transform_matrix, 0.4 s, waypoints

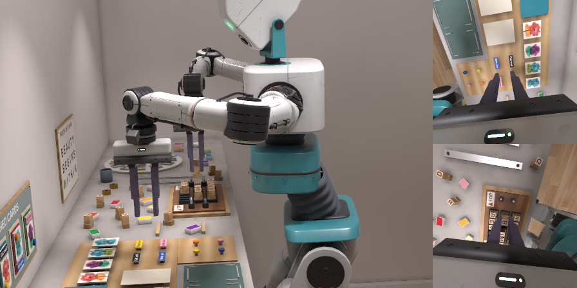R 311 -118 912, 0 0 -100, -99 -15 0, 18. L 359 380 942, 0 0 -100, 99 15 0, 31. Base. Camera 24 1797 1422, 11 -97 -22, -99 -11 -4
right matrix: 0.145 -0.989 0.001 0.311 -0.989 -0.145 -0.001 -0.118 0.001 -0.001 -1.000 0.912; gripper: 0.018
left matrix: -0.150 0.989 -0.001 0.359 0.989 0.150 -0.001 0.380 -0.001 -0.001 -1.000 0.942; gripper: 0.031
base: 0.000 0.000 0.000

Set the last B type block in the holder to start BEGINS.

right matrix: 0.144 -0.990 -0.002 0.311 -0.990 -0.144 -0.003 -0.118 0.002 0.002 -1.000 0.900; gripper: 0.013
left matrix: -0.150 0.989 -0.004 0.359 0.989 0.150 -0.005 0.380 -0.005 -0.005 -1.000 0.943
